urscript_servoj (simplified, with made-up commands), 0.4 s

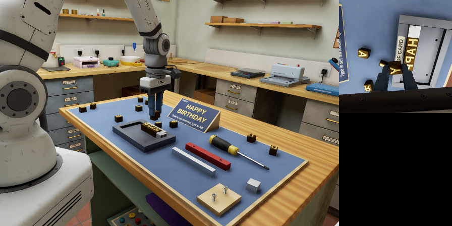R joints 18 23 121 -1 36 91, 478 -138 87, 0 -1 -100, -95 32 0, 25. Torso joints 542. Base. Camera -251 -420 360, 90 28 -33, 32 -95 5
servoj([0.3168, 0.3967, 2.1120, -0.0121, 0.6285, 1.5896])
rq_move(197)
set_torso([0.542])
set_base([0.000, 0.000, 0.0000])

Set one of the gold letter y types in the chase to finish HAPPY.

servoj([0.2224, 0.3810, 2.1884, -0.0113, 0.5677, 1.8796])
rq_move(211)
